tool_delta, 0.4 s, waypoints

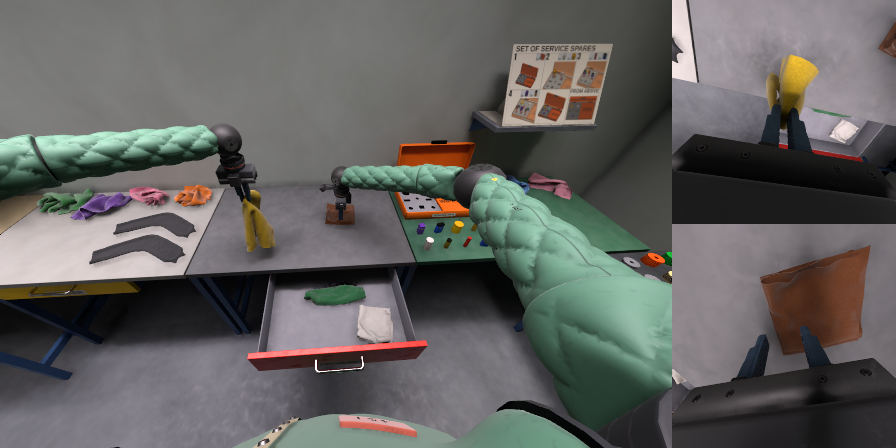R 25 717 799, 0 100 3, 6 -3 100, 45. L -316 487 624, 0 100 0, 100 0 7, 11. Base. Head -5 44. Camera 1579, 0 70 71, 100 0 0

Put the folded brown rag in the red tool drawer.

R504500546500500499503 L500500500500500500496 B500500500 E499500
